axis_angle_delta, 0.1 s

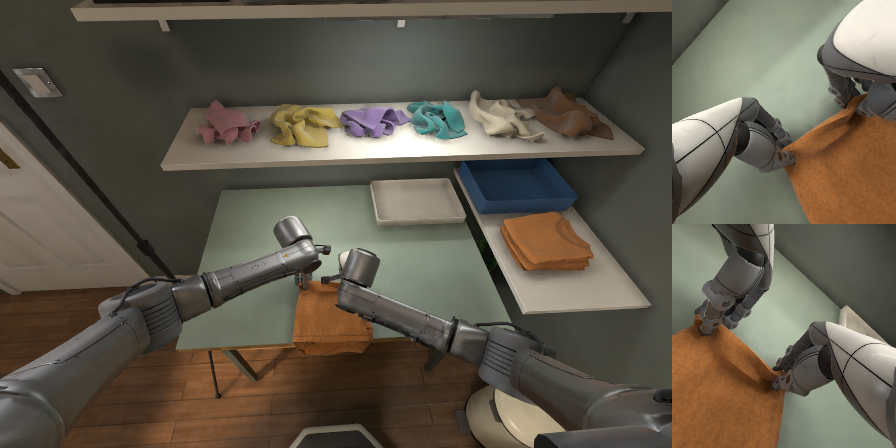R 574 -63 837, -11 -1 -99, 99 6 -11, 3, tips 16 36 136, 26 56 136, 7 55 137, -11 52 131. L 577 61 836, -49 4 -87, -87 7 49, 3, tips 16 -38 136, 25 -57 135, 6 -57 138, -11 -52 132. Base. Camera 133 -5 1632, 65 -4 -76, -6 -100 0

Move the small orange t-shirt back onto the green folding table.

right position: 0.2 0.0 -0.2; gripper: 0.0; thumb: 0.3 2.4 -0.8; index: -0.3 -1.2 -0.4; middle: -0.1 -0.9 -0.4; ring: 0.0 0.1 0.0
left position: 0.2 0.0 -0.1; gripper: 0.0; thumb: 0.3 -2.1 -0.7; index: -0.2 0.9 -0.3; middle: -0.1 0.9 -0.4; ring: 0.0 0.0 0.0
